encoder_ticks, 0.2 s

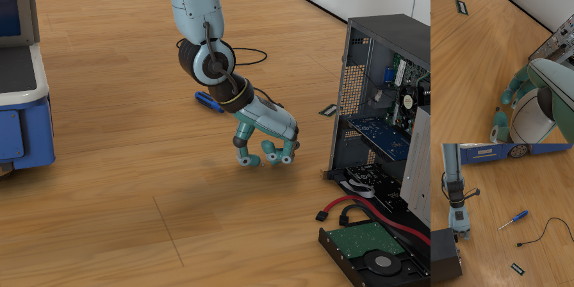R joints -73 94 31 43 -19 -26 10, 393 649 4, -4 0 -100, 10 99 0, 8, tips 21 37 128, 21 74 130, 8 52 88, -12 48 79, -26 46 71. Camera 1283 236 573, -83 29 -47, 32 95 3
1214,3119,2399,2542,1831,1755,2159,8,21,37,128,21,74,130,8,52,88,-12,48,79,-26,46,71

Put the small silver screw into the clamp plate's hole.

1214,3122,2397,2540,1830,1755,2161,8,21,37,128,21,73,130,8,52,88,-12,48,79,-25,47,71
